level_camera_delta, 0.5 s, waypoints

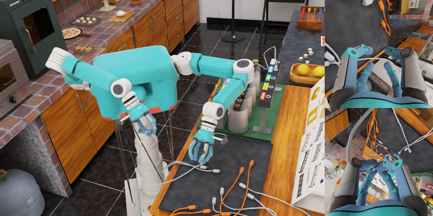R -135 843 987, 48 77 -43, 63 4 77, 6, tips 0 -14 121, 5 0 115, 0 5 116, -15 0 121. L 40 999 974, -38 70 -61, 32 -52 -79, 36, tips 0 25 123, 25 0 123, 0 -25 123, -25 0 123. Base. Camera 1138, -7 59 80, 99 11 0

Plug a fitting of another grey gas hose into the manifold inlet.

R578455498462457534494t500523484i481500485m500480484r532498475 L503492518501494500501t500500500i500500500m500500500r500500499 B501500500
